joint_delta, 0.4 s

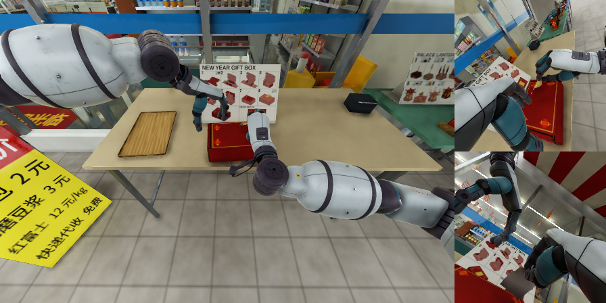R joints 80 48 -77 133 -38 -81 87, 699 -94 985, 87 -1 -49, 49 0 87, 0, tips 21 48 152, 29 65 154, 6 64 154. L joints 124 49 -90 116 81 -57 22, 682 57 1007, -1 1 -100, -66 75 1, 85, tips 21 -5 153, 30 -110 155, 6 -111 155. Torso joints 394. Base. Head 0 48. Camera 227 -2 1343, 67 0 -74, 0 -100 0

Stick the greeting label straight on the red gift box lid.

R477457472446449498523501t502507498i500496498m500499500 L471469514373625519249501t500500500i500500500m500499500 B500500500
